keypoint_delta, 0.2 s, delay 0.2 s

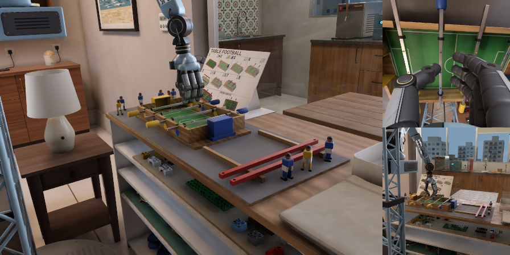R -30 307 1281, 5 100 -5, 53 -7 -84, 22, tips 0 -24 176, 30 21 178, 0 21 178, -30 22 178. Base. Camera 420, -2 32 95, 100 6 0

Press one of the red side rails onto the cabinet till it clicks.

R552460407500500498500499498t500500500i500500500m500500500r500500500 B500500500
